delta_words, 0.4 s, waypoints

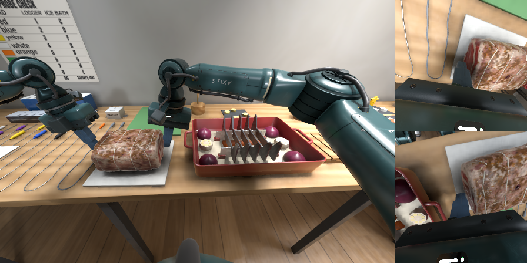R -97 265 326, -22 98 -2, -97 -22 -6, 0. L -319 263 312, 21 98 1, 98 -21 5, 0. Base. Head -3 34. Camera 339, 0 56 83, 100 0 0

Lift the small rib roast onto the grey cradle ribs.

R left 16 down 8 near 2 L right 16 down 8 away 1 open 1 B500500500
